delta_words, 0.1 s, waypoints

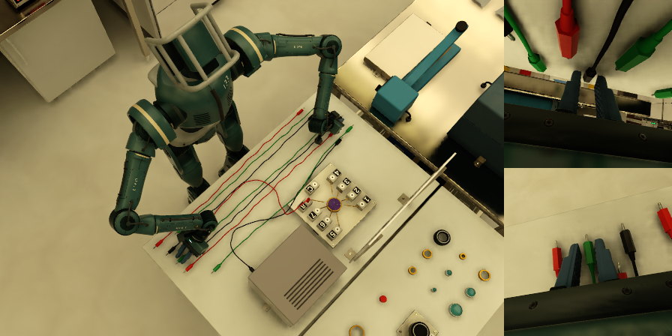R -280 1764 327, -53 67 -52, -70 0 72, 20. L 360 1765 922, 54 67 50, -69 2 72, 20. Base. Camera 1783, -1 93 37, 100 1 0

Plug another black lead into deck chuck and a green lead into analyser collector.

R down 3 cw 1 L down 3 ccw 1 B501500500
